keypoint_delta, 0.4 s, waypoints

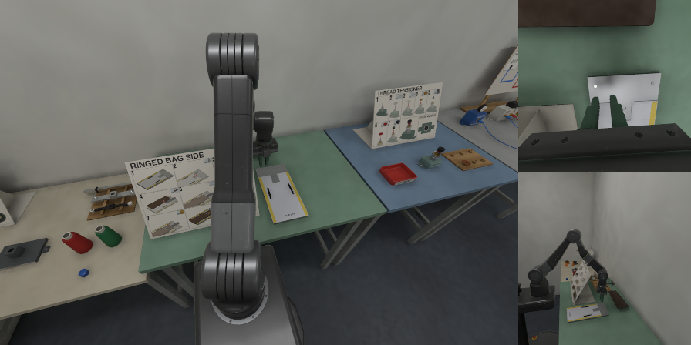R 21 649 663, 0 100 0, 96 0 27, 17. Base. Head -14 47. Camera 721, 0 73 68, 100 0 0

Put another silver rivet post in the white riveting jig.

R392498533500501500500500502 B500500500 E500500
